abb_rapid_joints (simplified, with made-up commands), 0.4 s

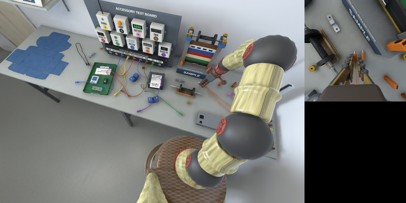R joints 21 22 42 80 20 32 -82, 616 -171 53, 14 14 -98, 70 -72 0, 11. Torso joints 189. Base. Camera 41 191 909, 43 2 -90, 5 -100 0
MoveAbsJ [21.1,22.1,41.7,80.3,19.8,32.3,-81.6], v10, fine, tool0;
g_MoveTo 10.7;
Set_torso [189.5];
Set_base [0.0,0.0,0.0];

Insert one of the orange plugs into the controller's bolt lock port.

MoveAbsJ [16.5,14.4,36.7,84.2,14.4,38.9,-63.7], v300, fine, tool0;
g_MoveTo 0.0;
Set_base [-0.1,-0.1,0.0];
